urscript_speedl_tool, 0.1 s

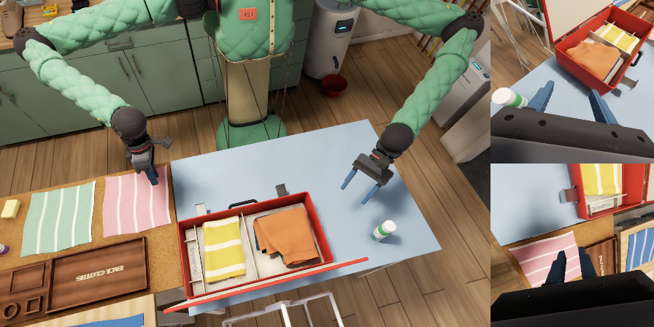R -312 791 392, 8 94 -33, 22 -34 -91, 24. L 326 841 352, -50 65 -57, -70 8 71, 66. Base. Camera 1836, -3 87 49, 100 3 0

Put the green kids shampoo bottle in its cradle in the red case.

speedl(in_tool([0.000, 0.000, 0.000, 0.00, 0.00, 0.00]), a=5) # right
rq_move(199) # right
speedl(in_tool([-0.128, -0.124, -0.067, 0.17, 0.31, -0.23]), a=5) # left
rq_move(96) # left
set_base([0.000, 0.000, 0.00])
